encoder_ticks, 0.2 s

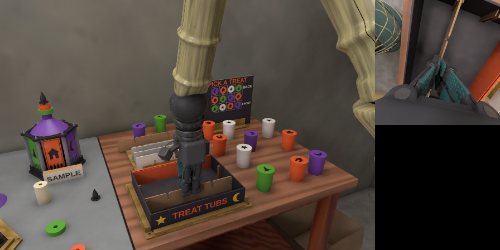R joints 153 10 -32 132 19 -21 -90, 470 -474 852, 0 0 -100, 64 -77 0, 2. Torso joints 535. Base. Camera 288 124 1302, 27 -87 -40, -96 -29 -1
3784,2158,1689,3552,2262,1811,1027,2,535,0,0,2048

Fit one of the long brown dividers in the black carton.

3784,2158,1689,3552,2262,1811,1027,14,534,0,0,2048
